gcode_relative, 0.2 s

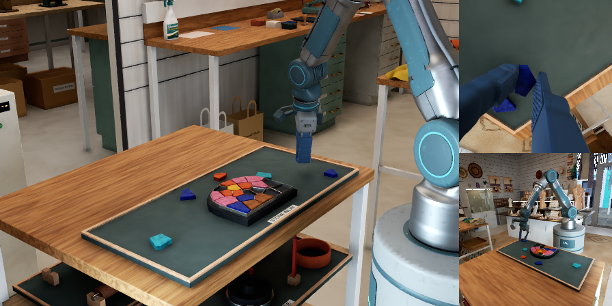R 404 -411 946, 6 -22 -97, 30 -93 23, 23. Base. Camera 134 1071 1516, 29 -89 -35, -95 -30 -1

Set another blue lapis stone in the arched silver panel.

G91 G1 X16.1 Y40.1 Z2.8 A-0.3 B0.0 C20.4 S12.8
